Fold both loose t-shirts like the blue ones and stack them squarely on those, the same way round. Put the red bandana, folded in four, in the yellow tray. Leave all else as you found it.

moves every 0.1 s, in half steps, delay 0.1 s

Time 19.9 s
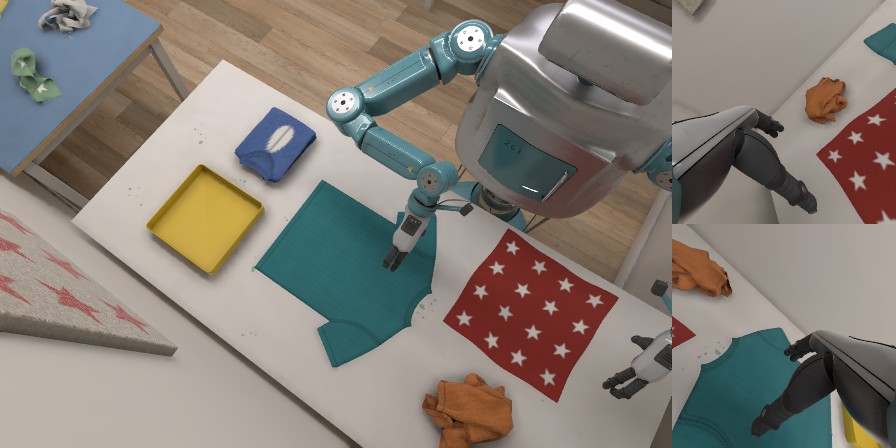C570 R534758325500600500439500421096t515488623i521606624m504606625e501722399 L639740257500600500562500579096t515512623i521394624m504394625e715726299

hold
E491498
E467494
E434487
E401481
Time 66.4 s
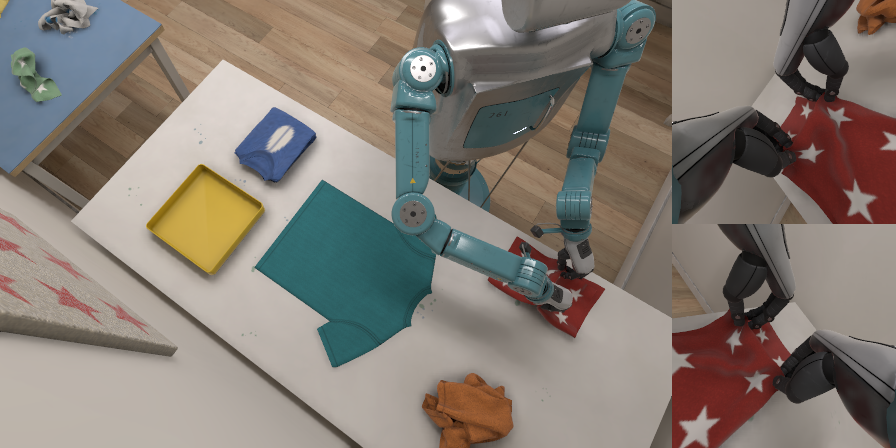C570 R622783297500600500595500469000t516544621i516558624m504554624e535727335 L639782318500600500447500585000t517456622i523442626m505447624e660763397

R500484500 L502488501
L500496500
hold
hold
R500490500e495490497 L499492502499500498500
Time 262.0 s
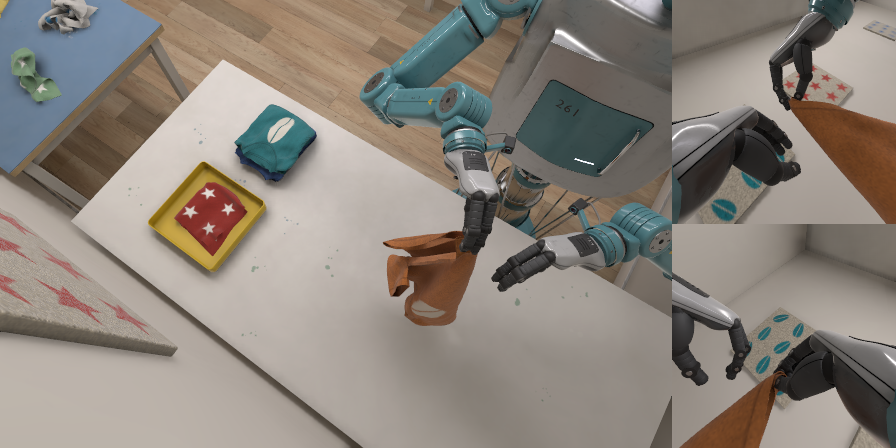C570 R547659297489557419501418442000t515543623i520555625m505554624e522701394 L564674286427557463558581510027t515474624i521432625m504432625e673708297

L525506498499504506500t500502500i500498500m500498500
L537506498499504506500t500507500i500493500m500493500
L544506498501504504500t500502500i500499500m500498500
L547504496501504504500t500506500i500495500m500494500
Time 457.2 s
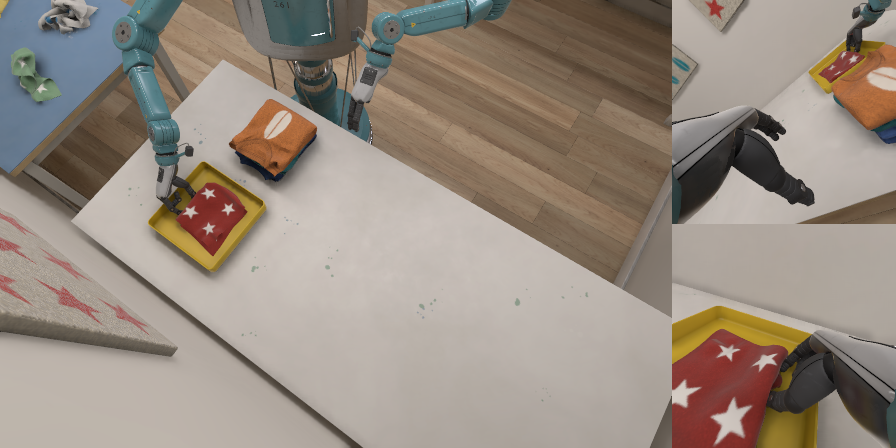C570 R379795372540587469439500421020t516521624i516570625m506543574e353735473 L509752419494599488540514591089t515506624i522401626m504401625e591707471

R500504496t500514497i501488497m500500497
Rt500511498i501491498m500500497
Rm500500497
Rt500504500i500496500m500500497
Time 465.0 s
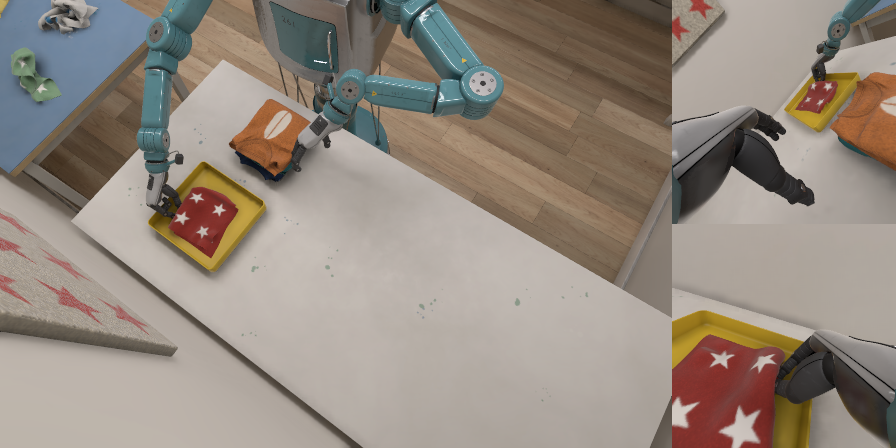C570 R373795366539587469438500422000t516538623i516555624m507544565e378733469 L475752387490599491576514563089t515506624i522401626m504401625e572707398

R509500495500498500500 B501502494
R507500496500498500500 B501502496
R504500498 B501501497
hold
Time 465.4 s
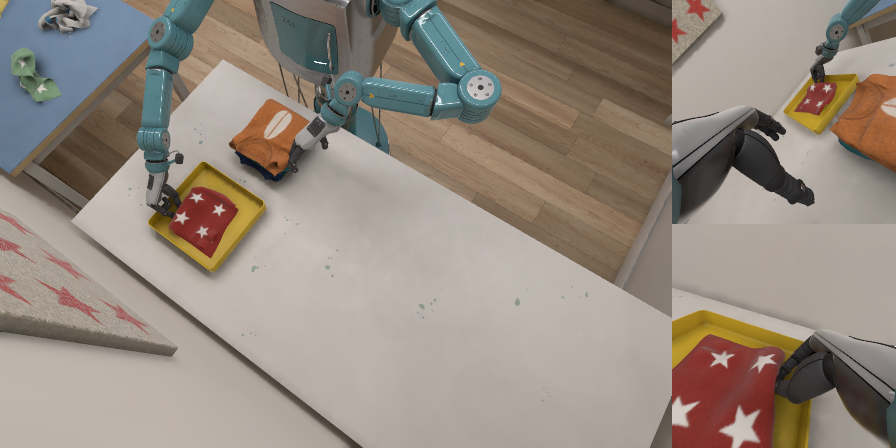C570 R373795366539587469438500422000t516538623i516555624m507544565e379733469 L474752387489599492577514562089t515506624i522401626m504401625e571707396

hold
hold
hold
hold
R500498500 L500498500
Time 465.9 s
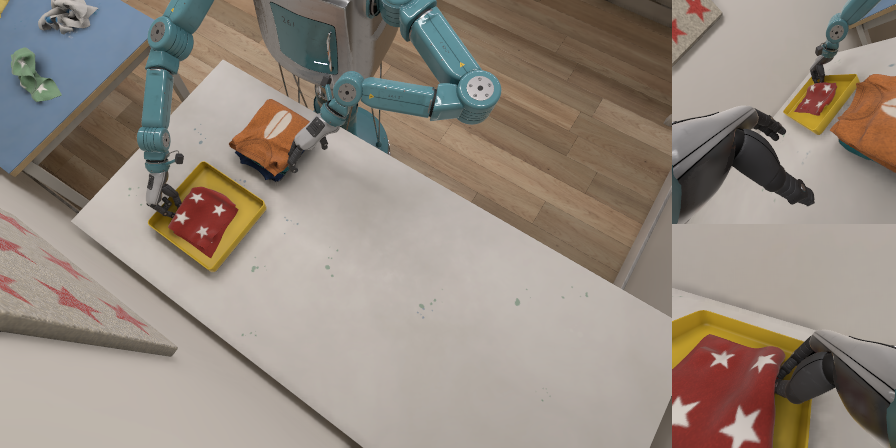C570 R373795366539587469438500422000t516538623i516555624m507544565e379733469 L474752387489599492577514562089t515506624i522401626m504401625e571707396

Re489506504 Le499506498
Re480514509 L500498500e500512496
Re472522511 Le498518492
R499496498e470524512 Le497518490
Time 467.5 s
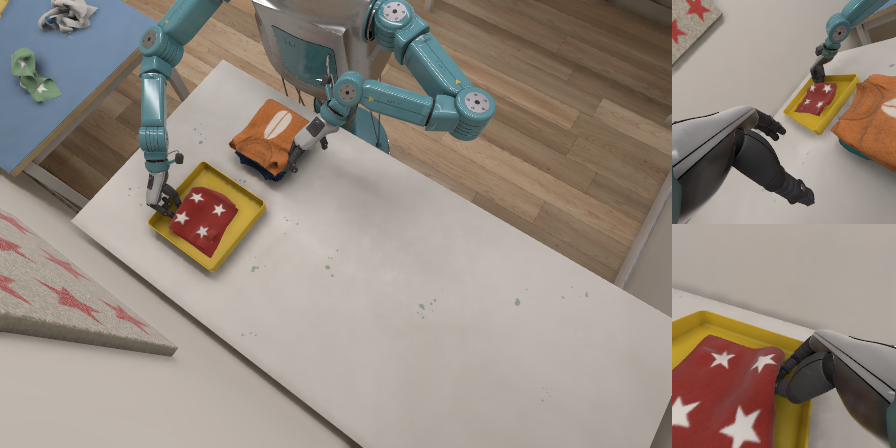C570 R373795366539587469438500422000t516538623i516555624m507544565e367745473 L474751387489599491577514562089t515506624i522401626m504401625e570716391

L481504494503504501500t500498500
L470506491503506501500t500494501i499503501m500502500
L463508491501508502500t500496500i500504500m500504500
L455510488501510502500t500497500m500505500
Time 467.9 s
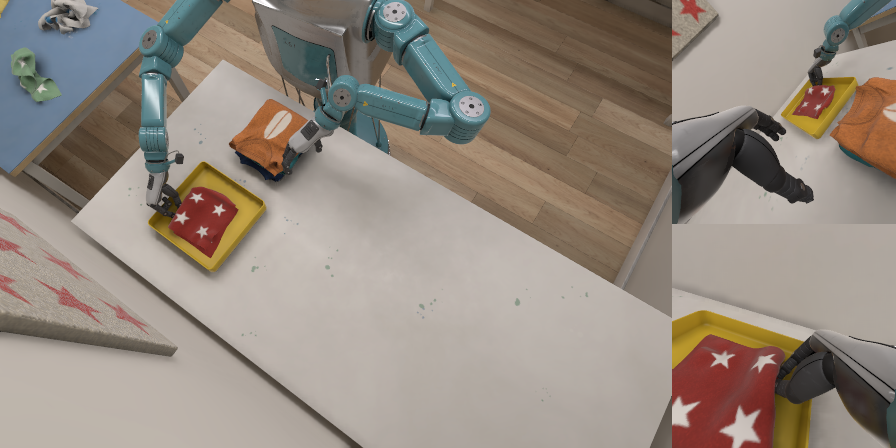C570 R373795366539587469438500422000t516538623i516555624m507544565e367745473 L468753385489599493580513559082t515501625i521404626m504403625e565718389

R500500500499500498500 L451512486504510503500t500496499i500507499m500505500
L449514487504512503500i500508500m500505500
L448514488504512503500t500495500i500505500m500505500
L448514488503512501500t500495500i500504500m500505500
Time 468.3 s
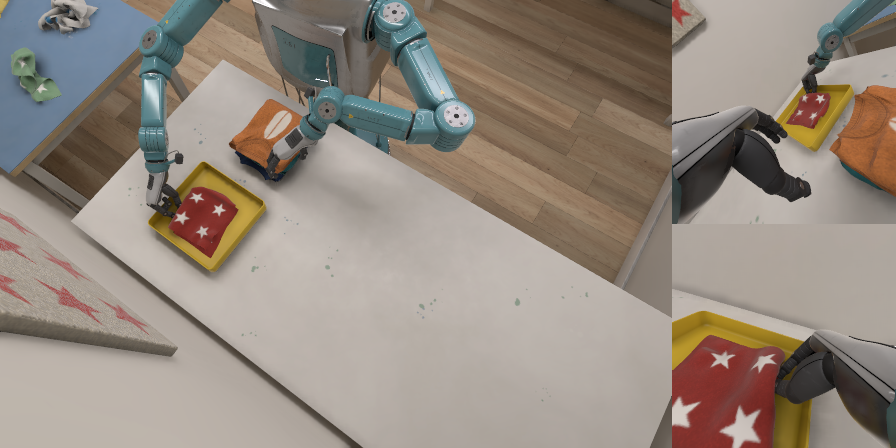C570 R373795366540586469438500422000t516538623i516555624m507544565e367745473 L458755383487599497584513552071t515497624i521412626m504410625e557720385

R500500500499500498500 L448514488501510502500t500495500i500503500m500505500
L449514489502510504500t500496500i500503500m500505500
L450516491504512503500t500494500i500504500m500505500
L450516491504512503500i500504500m500505500
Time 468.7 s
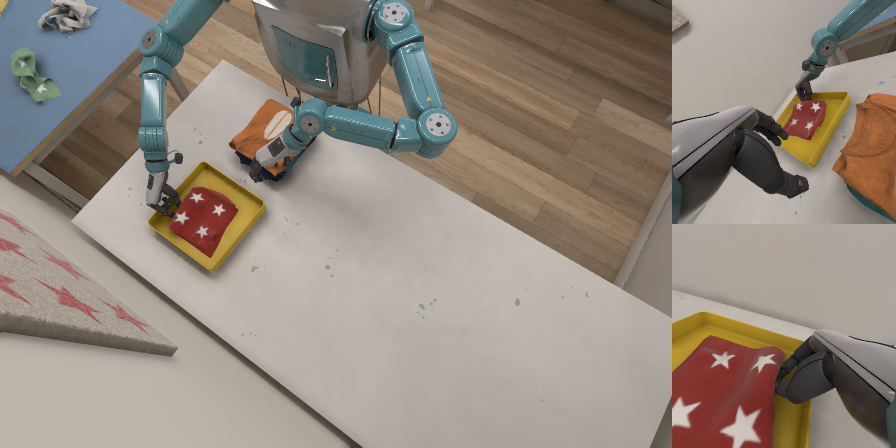C570 R373795366540586468438500422000t516538623i516555624m507544565e367745473 L447758380486599500588513545060t515491624i521416626m504416625e547723382

R498502501497498499500 L448518492504512503500t500494500i500506500m500505500e461506492
L451518493502510504500m500505500
R500500500499500498500 L451516493502510504500t500494500i500506500m500505500
L451518493504512503500i500505500m500505500
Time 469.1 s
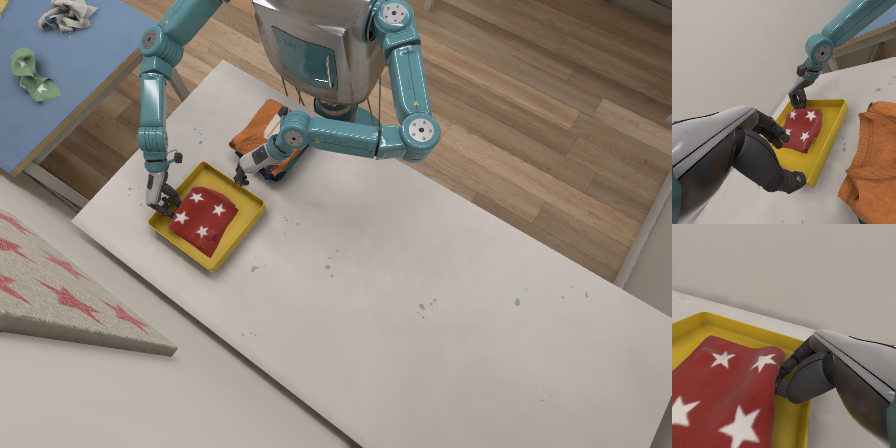C570 R373795366541585468438500421000t516538623i516554624m507544565e367745474 L436762379484599504591513538048t515485624i521422626m504422626e538724381

L449518494504512503500t500494500i500506500m500505500
R498500501499500498500 L450518496502510504500t500491500i500506500m500505500
L451520497502508504500t500494500i500506500m500505500
L449522498502510504500i500506500m500505500
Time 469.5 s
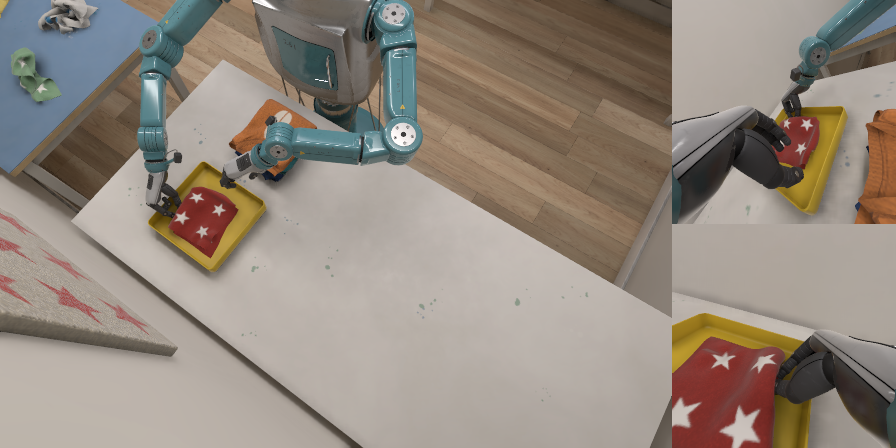C570 R373795366542585467438500421000t516538623i516554624m507544565e367745474 L425766378483598508594514531033t515477624i521429626m504428625e528727381

L448522497502510504500t500496500i500506500m500505500
R500500500499500498500 L448522497502510504500i500507500m500505500
L449522498502508504500t500496500i500506500m500505500
R500502500 L450524500502508504500t500495500m500506500
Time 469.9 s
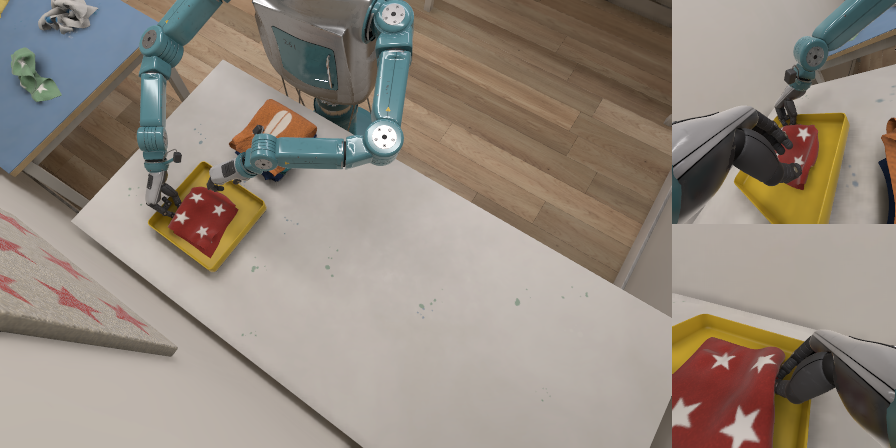C570 R373795366542584467438500421000t516538623i516554624m507544565e367745474 L414771377482598511596515525022t516473625i521437626m504435626e518730382

L450524500502510504500t500495500
R500500500497500499500 L453526501502510504500t499495500
L455526502502508504500t500496499i500503499m500502499e454510516
R500500500499498498500 L459528504502508504500t500499500i500500499m500501500
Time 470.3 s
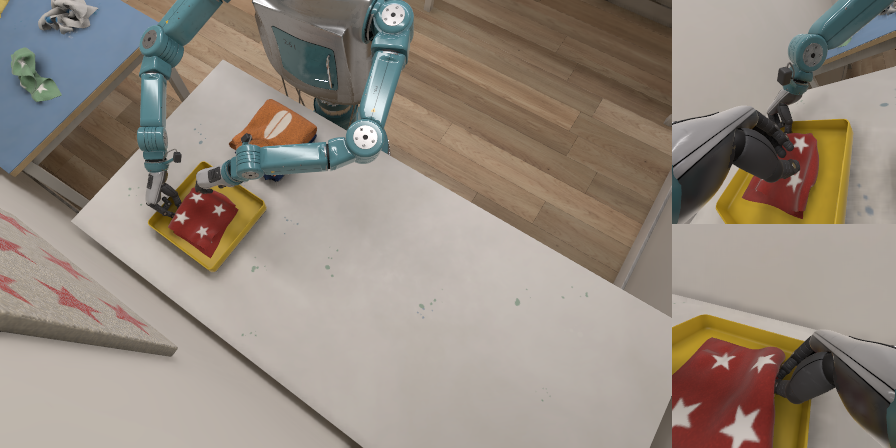C570 R373795366543584466438500422000t516538623i516554624m507544565e367746475 L403776378481597514597517518013t515467624i521439626m504439625e507733386

L463526504502508504500
R500500500499500498500 L466526505i500499500
R500500500 L469526506501504502500
L471526509
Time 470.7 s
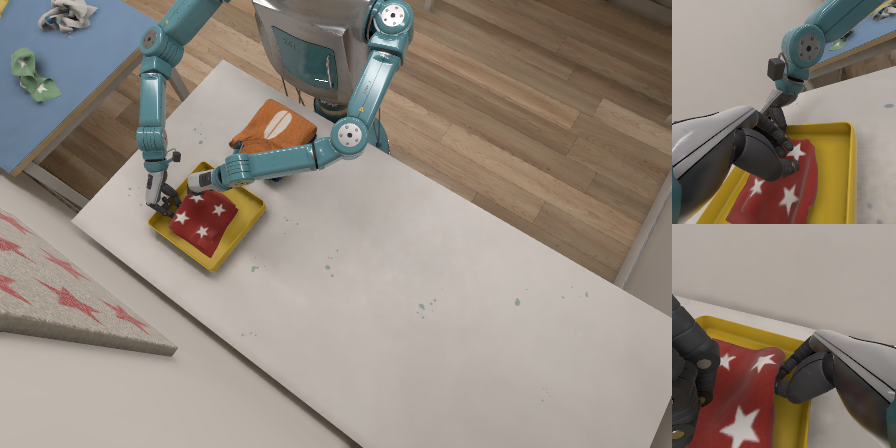C570 R373795366544583466438500421000t516538623i516554624m507544565e367746475 L396782379480597516597518514013t515468625i521439625m504440626e499736390

L473526508500500500500
R500500500499500498500 L478526505
L486524503
L494524501
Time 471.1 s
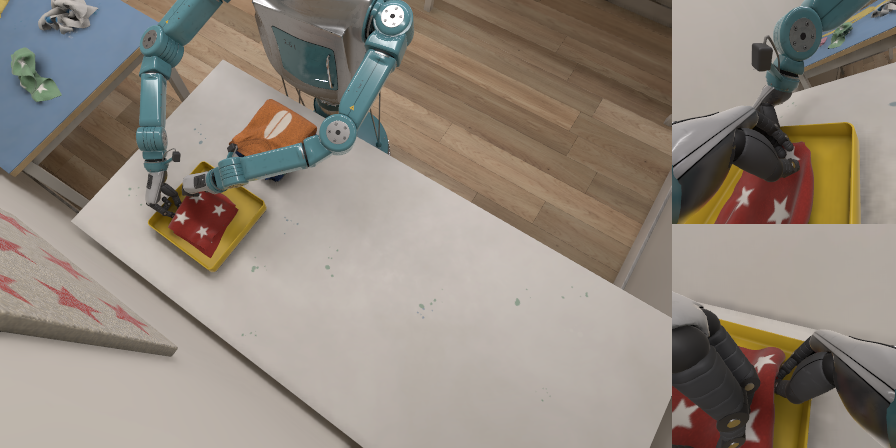C570 R373795366545583465438500421000t516538623i516554624m507544565e367746475 L391787380480597516597518514013t515468625i521439625m504440626e493739394

L498522501
L500522500
R500502500499500498500 L500520500
L498516501
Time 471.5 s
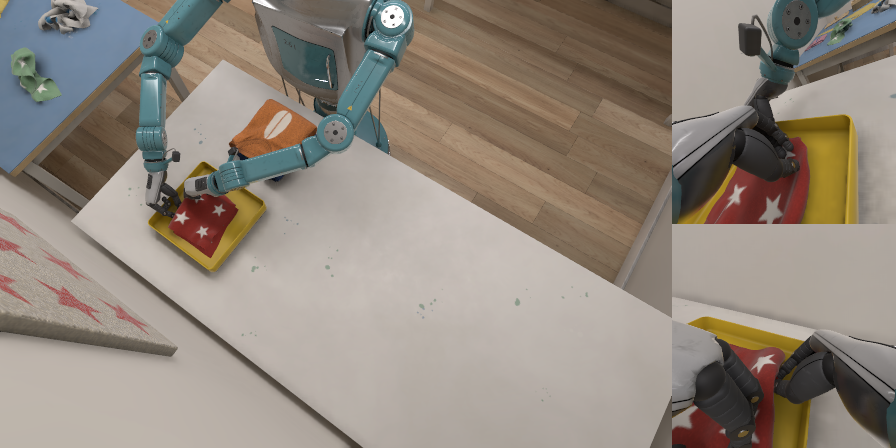C570 R373795366545582465438500421000t516538623i516554624m507544565e367746475 L391792380480597516597518514013t515468625i521439625m504440626e492741396

R500500500 L498514501
L500512500
L502510499
Lm500499500
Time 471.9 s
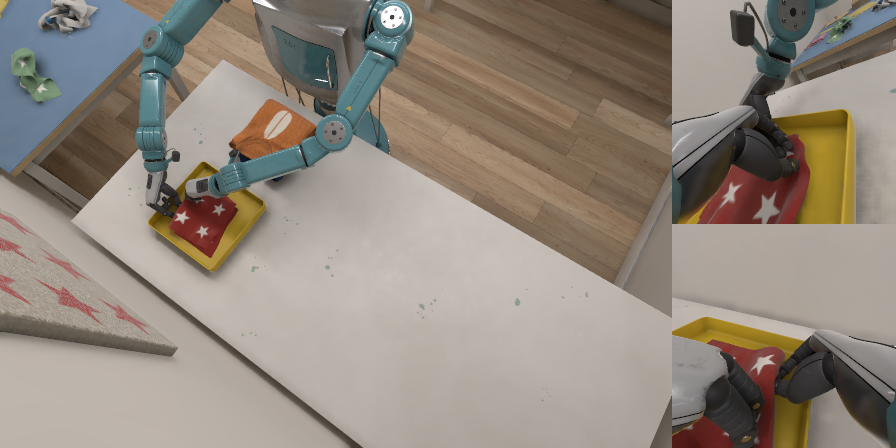C570 R373795366545582465438500421000t516538623i516554624m507544565e367746475 L391794380479597516597518514012t516467624i521439625m504440626e492742396

Lt499500500
L500506500t499500500
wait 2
R499500498
R496500497 L500508500
R494500494 Lt499501500
R493500492 Lm500501499
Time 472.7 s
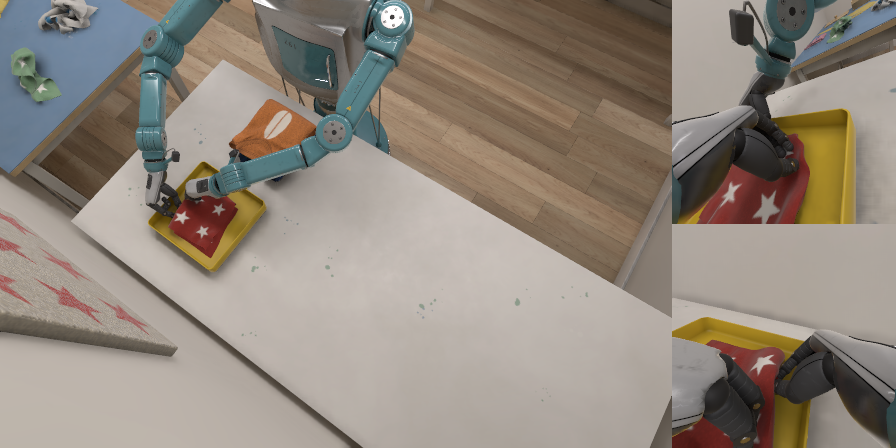C570 R373795366545582465438500421000t516538623i516554624m507544565e367746474 L391794380480597516597518514012t516466624i521439625m504439626e491742397

R491500491
R491498491
R490498490
R490500490 Lt498502501m500500501
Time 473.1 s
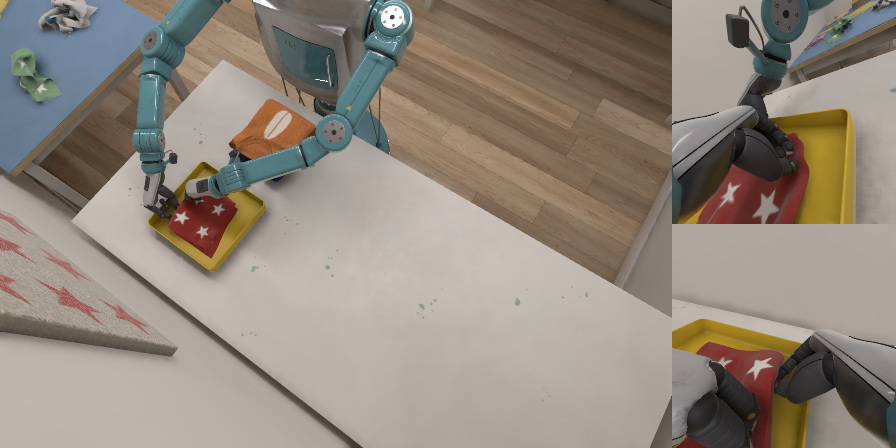C570 R371795364545582465438500421000t516538623i516554624m507544565e368745472 L391794380480597516597518514011t515466624i521439625m504440625e491742397

R491500491 Lt498503501
R491500491
R491500491
R491500491 L502508499t499504501
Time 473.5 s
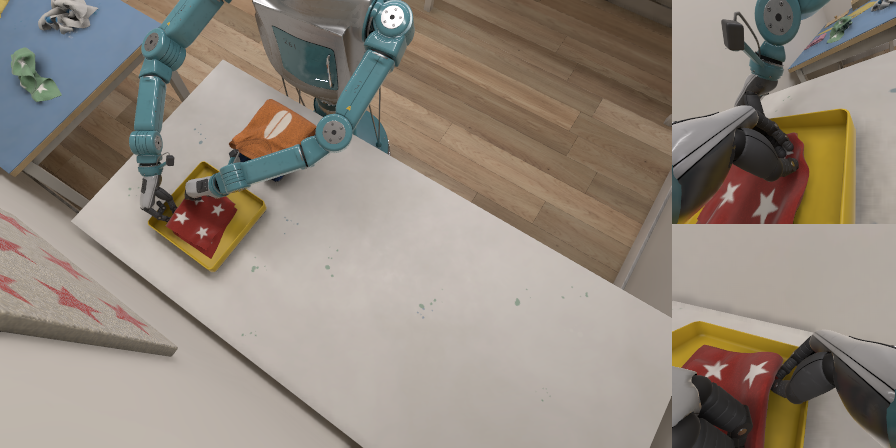C570 R369795362545582465439500421000t516538623i516554624m507544565e369745470 L391794380480597516597518514011t515466624i521439625m504439626e491742397

R491500491
R491500491
R492500493t500505499i500497499 Lt499505501
R494500494t500504499i500497499m500501500
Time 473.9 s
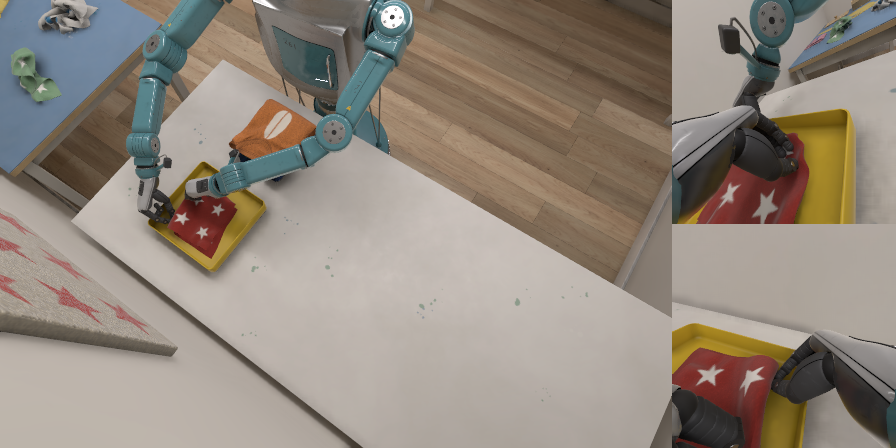C570 R368794361545582465438500421000t516539623i517553624m507544565e371744468 L391794380479597516597518514011t515466624i521439625m504440626e491742397

Rt500502500i500498500
Rt500501500i500499500
Lt499506501
Ri500498500
R498500501
R495494503497498499500m500500501
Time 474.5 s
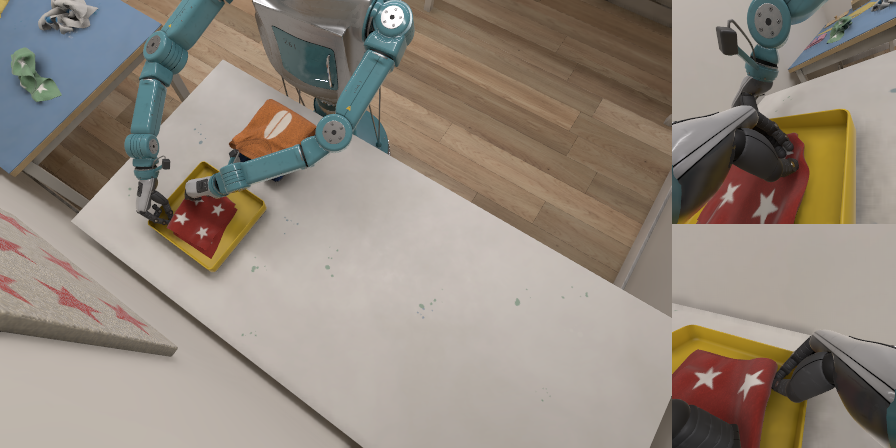C570 R367794360545582465438500421000t515540623i517553624m507545564e371744468 L391794380479596516597518514012t515466624i521439625m504440626e491742397

R490484508492496498500t500502499
R484472513488494495500t500501500i500500499m500500502 Lt499506502
R482466517486492496500t500497501i499504501m500499505
R480470518482490496500t500491501i499511501m500499507
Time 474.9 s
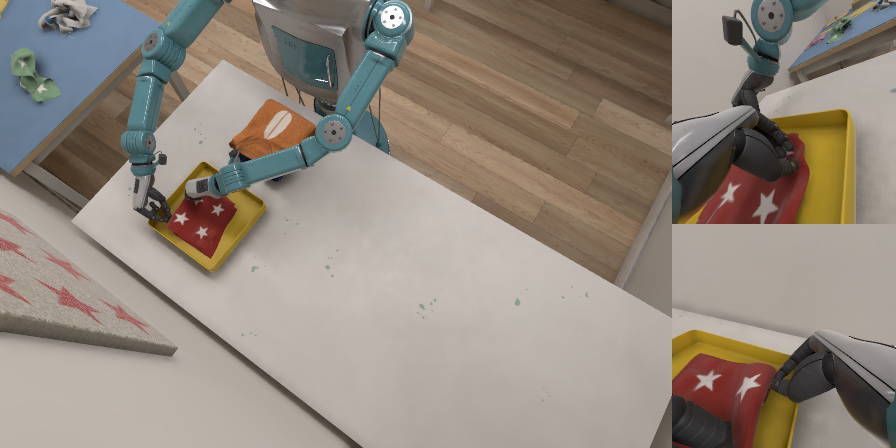C570 R365790362548579461441496419000t515540623i517553624m507545566e368744472 L391794380479596516597518514012t515467624i521439625m504440626e491742397

R477478520480490497500t500495501i499507501m500499506
R475486521481490499500t500492500i499508500m500500505 Lt499507501
R477492520480490502500t500498500i499502500
R476498522479492503500t500495500i499505500
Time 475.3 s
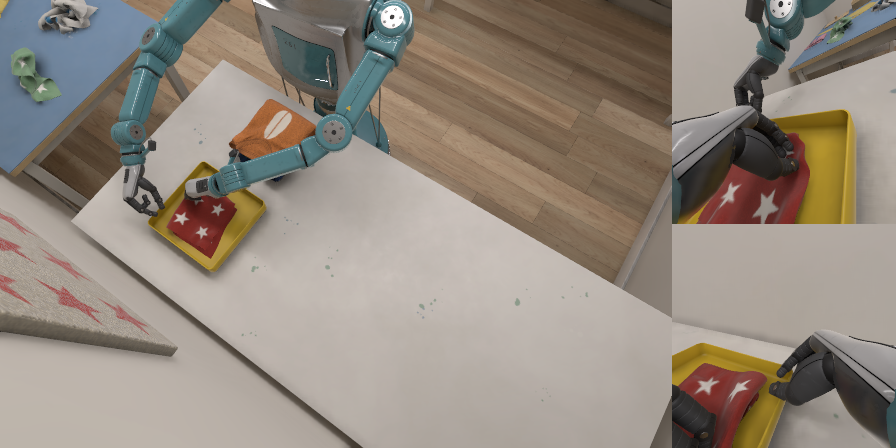C570 R360785366551573455447486416006t515532624i515562625m507544574e365748479 L391794380479596516597518514012t515467625i521439625m504440626e491742397

R476498522479492503500t500497500i500502500
R475498521480490504500t500496500i500504500
R475500521480490504500
R475502521480492504500t500497500i500503500
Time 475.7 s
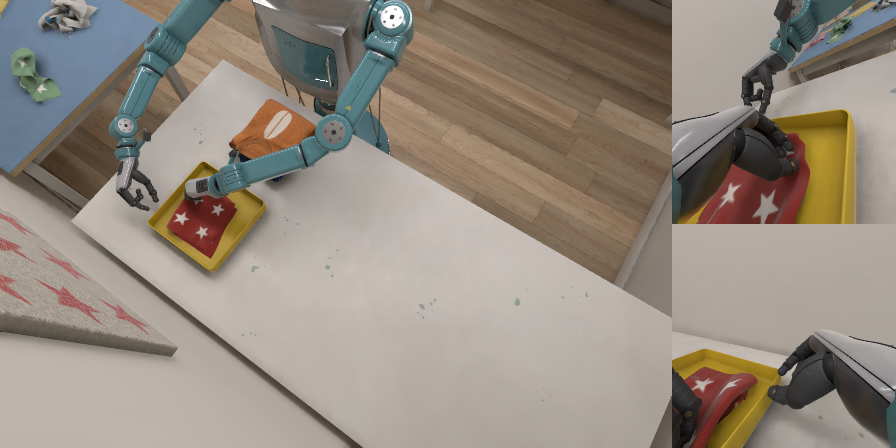C570 R355784370553567447453471417012t515528624i515565625m507544575e367754482 L391794380479596516597518514012t515467624i521439625m504440626e491742397

R473502522480492504500i500503500
R475500521482492505500t500498500
R480502518484492504500t500498500 Lt498507501
R484502513486494503500
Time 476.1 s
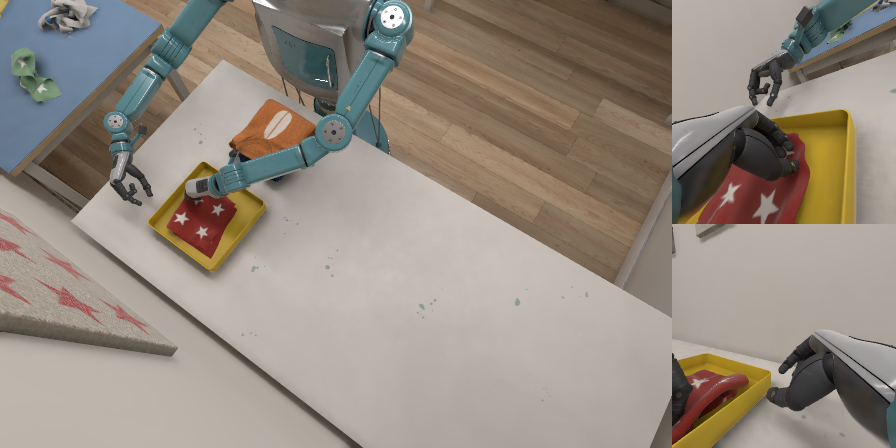C570 R350784375554560441459458419016t515526624i515569625m507544575e369757482 L391794380479596516597518514012t515467624i521439625m504440626e491742397

R489502508489496501500
hold
R498500501
hold
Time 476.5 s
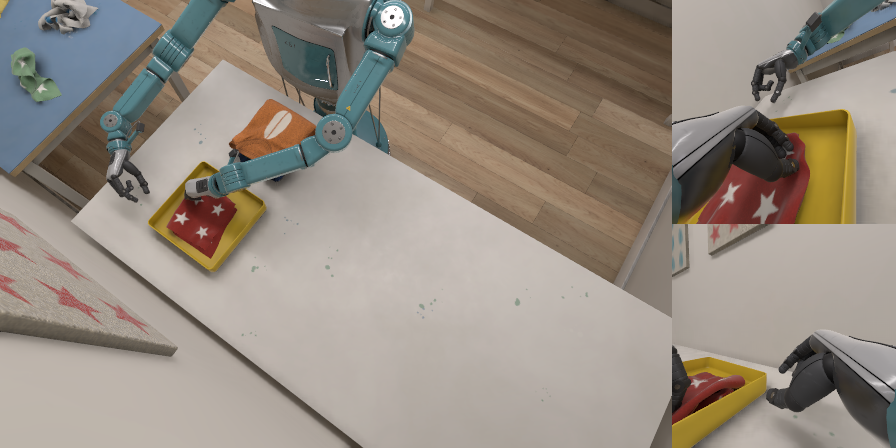C570 R348784376555557439461453421017t515525624i515569625m507544575e370757481 L391794380479596516597518514013t515467624i521439625m504440626e491742397

hold
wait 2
R497502499
hold
hold
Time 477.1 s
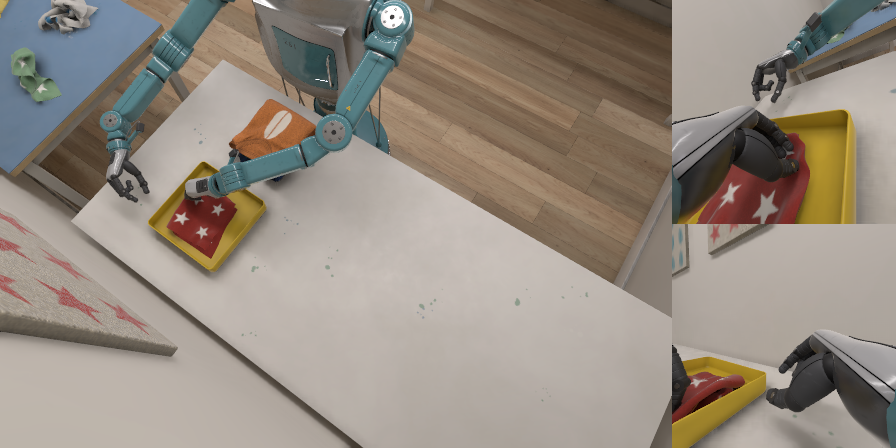C570 R348784377555557439461453421017t515524624i515569625m507544575e370757481 L391794380479596516597518514013t515467624i521439625m504440626e491742397

hold
L504500498499496498500
L504492500499492498500m500499500
L504480500499486498500
L503470501496482497500t500502500i500499501m500498500e517470477
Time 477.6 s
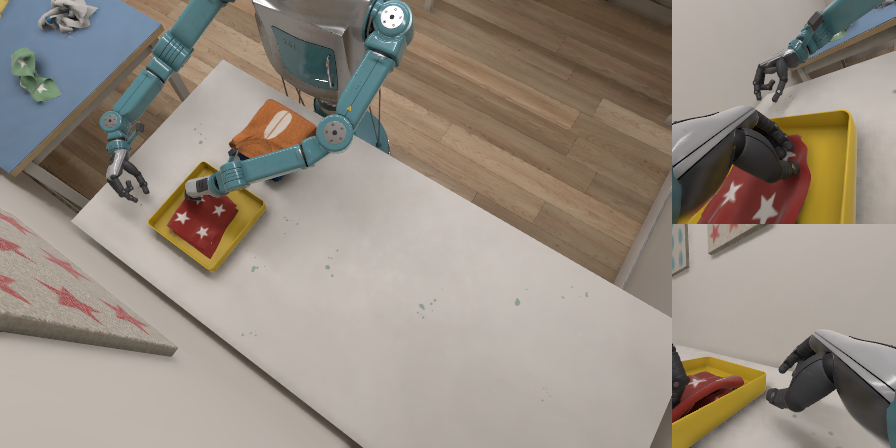C570 R348784376555557439461453421017t515524624i515569625m507544575e370757481 L391793380480597515597517518018t514473625i521439625m504439626e493741395

R498500501 L504470500495478496500t501497499
L508478502496474493500i500497500m500498500
L510484501496472493500
L510488501494472494500t501500500i500497500m500498500
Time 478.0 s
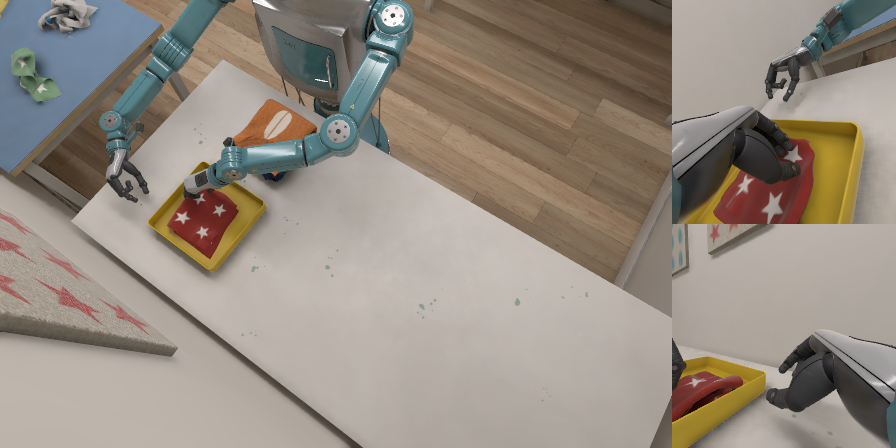C570 R347784376555557439461453421017t515524624i515569625m507544575e370757481 L393787380481598509593515534018t514471625i521438626m504437626e496735391

L511490499494474494500i500498500
L512492500494474494500t501502500i500498500m500497500
L512494500494472494500t500502500i500498500
L512496500494472494500
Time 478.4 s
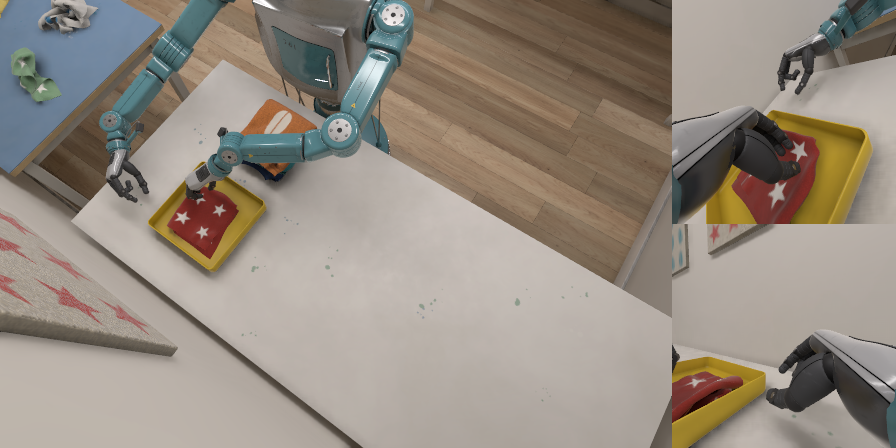C570 R347784376555557439461453421017t515524624i515569625m507544575e370757481 L395785380485599501585513551022t515472625i521435625m504435626e496734390

L513498500496472493500t500502500i500498500m500498500
L513500500495472496500t500502500i500498500
L512500500496472497500t500502500i500498500m500498500e489496506
L511502503496472497500t500502500e488496507
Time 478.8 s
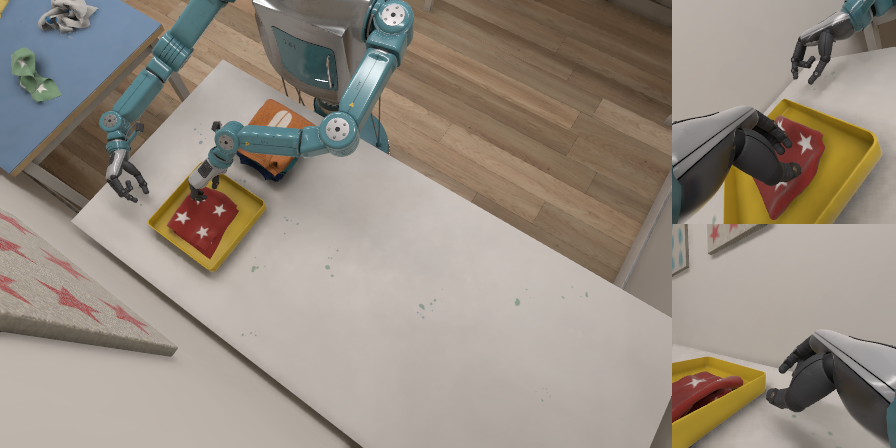C570 R347784376555557439461453421017t515524624i515569625m507544575e370757481 L398785380488599495573512567026t515474625i521432626m504432626e495734391

L512502500496472497500t500502500i500498500m500498500
L513506500496472497500t500502500
L511506499497476499500t500502500i500498500m500498500
L509506500497480499500
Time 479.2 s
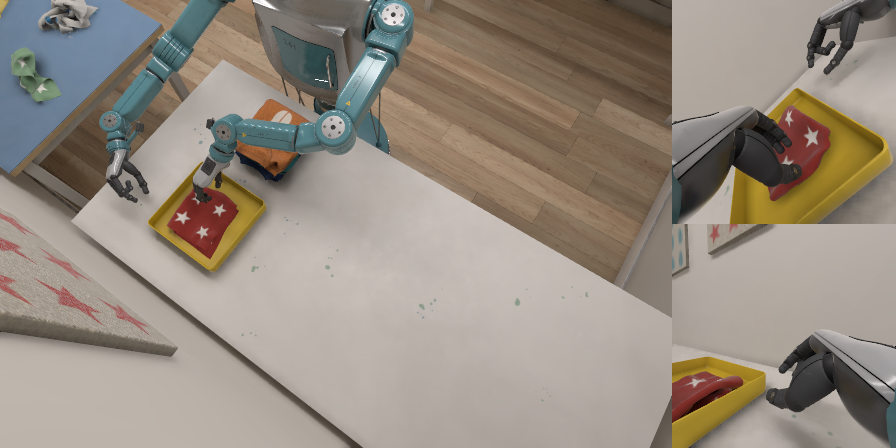C570 R347784376555557439461453421017t515524624i515569625m507544575e370757481 L401786379491599490558513580030t515476624i521430626m504430626e492735393

L507504501497484499500
L505502502499488498500
hold
hold
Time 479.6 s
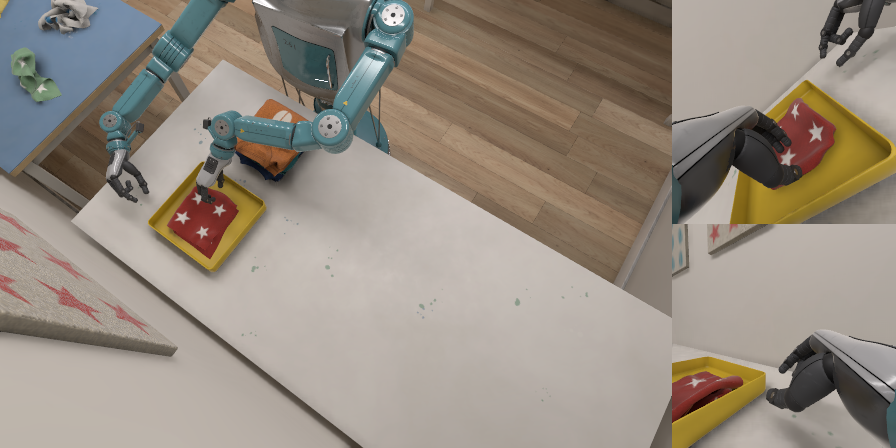C570 R347784376555557439461453421017t515524624i515569625m507544575e370757481 L402786379493599488549513586032t515477624i521429626m504429626e490735394

hold
L500506500
L500510500
L500516500
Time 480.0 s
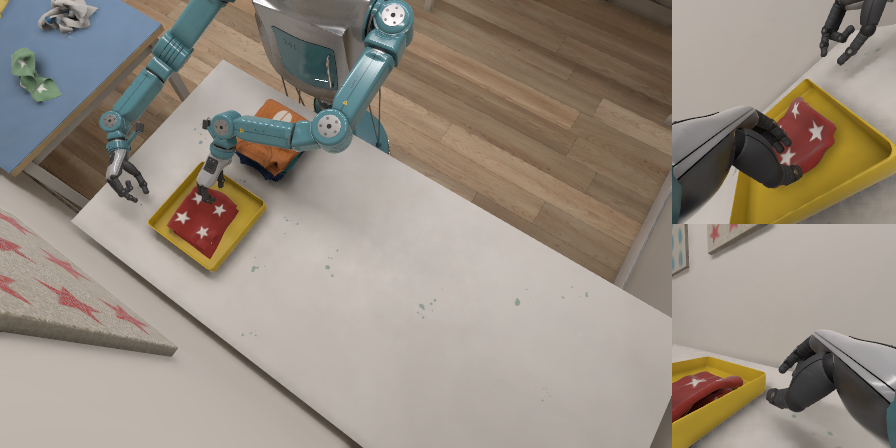C570 R347784376555557439461453421017t515524624i515569625m507544575e370757481 L402787379493599488549513586032t515477624i521429626m504429626e490736394

L501518502
L501520502
L501520502
L500518500
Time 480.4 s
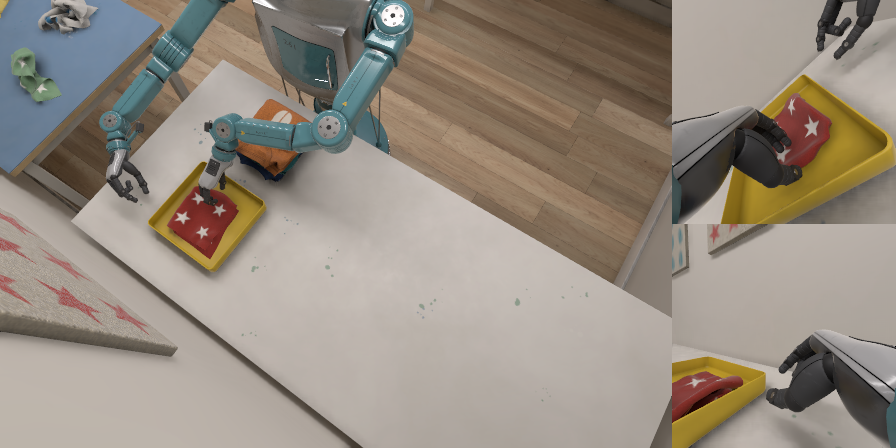C570 R347784376555557439461453421017t515524624i515569625m507544575e370757481 L402791380493599489549513586032t515477624i521429626m504429626e490738395

L498516501
L500514500
L500512500
L500508500
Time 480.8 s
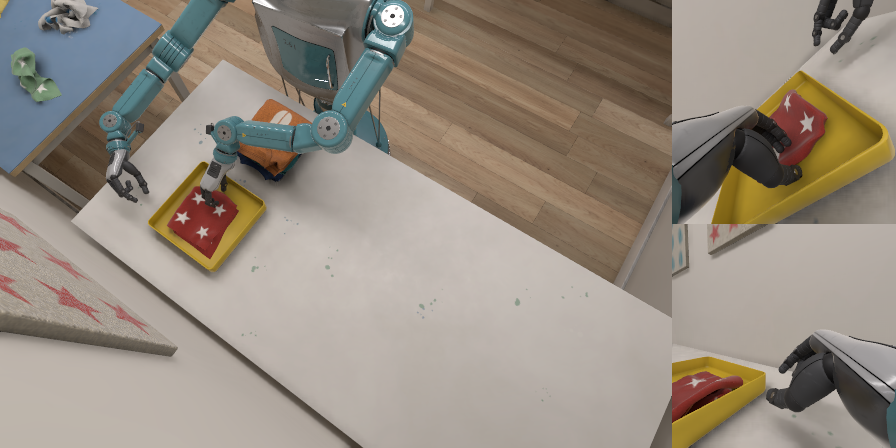C570 R347784376555557439461453421017t515524624i515569625m507544575e370757481 L402794380493599488549513586032t515477624i521429626m504429626e490740396

L500506500t500498500i500503500m500503500
L499506498t501494499i500504499m500502499
L498506496498500501500t501488498i500507499m500504499e497496499
L497506495t502483496i499510497m500505498
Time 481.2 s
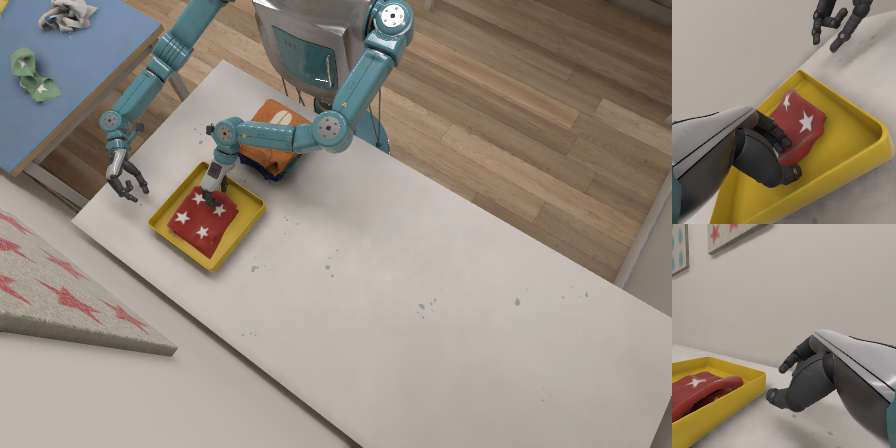C570 R347784377555557439461453421017t515524624i515569625m507544575e370757481 L402795380493599488549514586024t515472624i521434625m504432625e490739396

L497504495t502483495i499511497m500506498
L498500496498500501500t501487496i500509498m500506499
L498498496496500502500i500505499
L497500495t500495499i500504499m500503500
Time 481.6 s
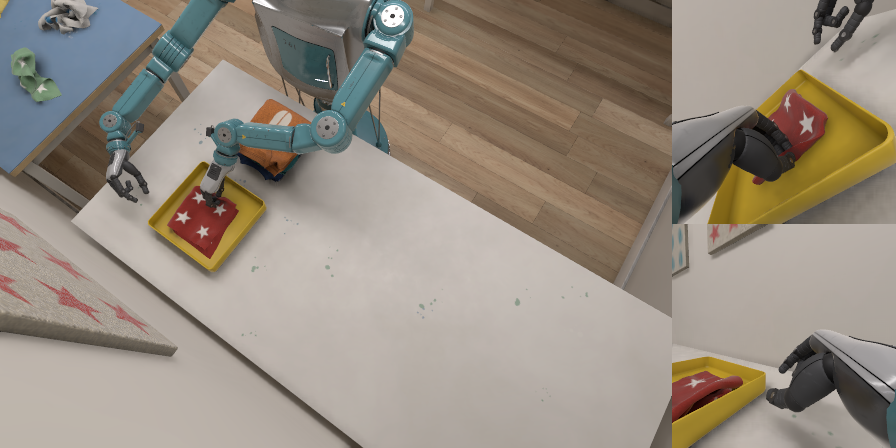C570 R347784376555557439461453421017t515524624i515569625m507544575e370757481 L402795378492599487549515586001t517457620i521443623m504439623e490739396

L497500495498500501500t500494498i500505498m500503499
L495500496498500501500t500493498i500506498m500504499
Li500507498
L499500498t501493498
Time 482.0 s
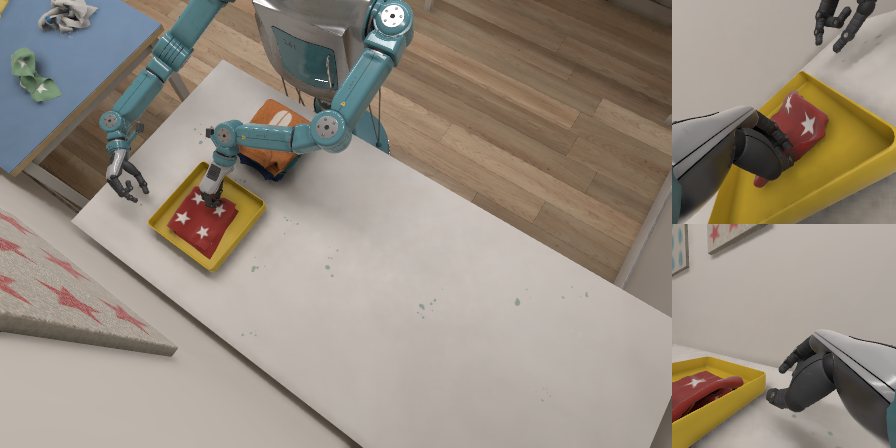C570 R347784376555557439461453421017t515524624i515569625m507544575e370757481 L401795378492599486549517586000t516456621i521442623m504443623e489739396

Lt501492497i499508498m500502500
hold
Li499509497m500502500
Lt501491497m500502500
Li500509497
Lt501490497i500510497m500502500
Lt501490496
Lt501489496i499511496m500503499
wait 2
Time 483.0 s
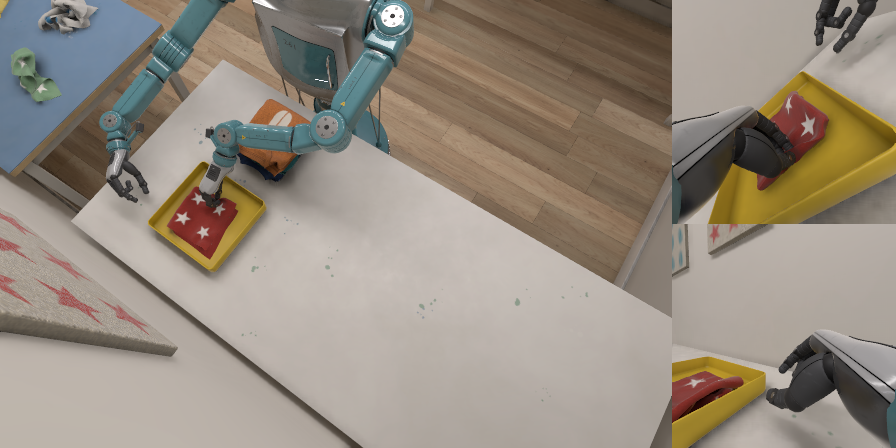C570 R347784376555557439461453421017t515524624i515569625m507544575e370757481 L401795377492599486549517585000t516457622i520443625m504445623e489739396

hold
Lt501488495m501502499
Li500512496
hold
L500496500498500501500
L499490498
L498482496498500501500
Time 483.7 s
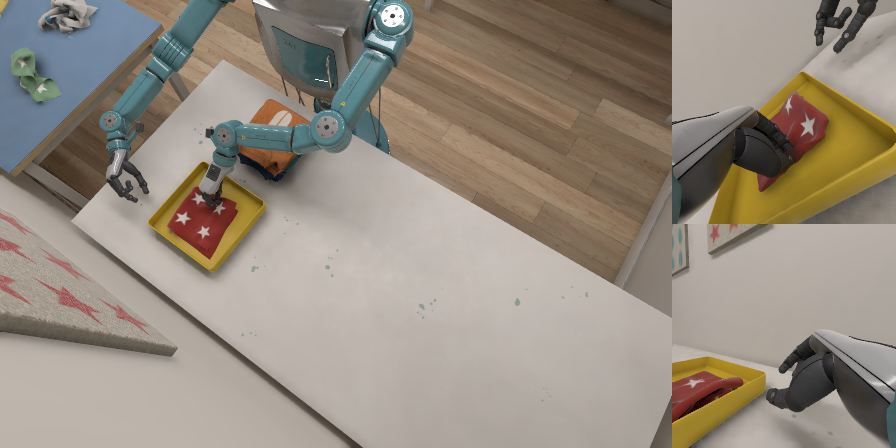C570 R347784376555557439461453421017t515524624i515569625m507544575e370757481 L401794377491598485549517585000t516457622i521443625m505446623e490739396

L498476496496500502500
L498472496496500502500
L497466495495500503500
L493462492495500503500
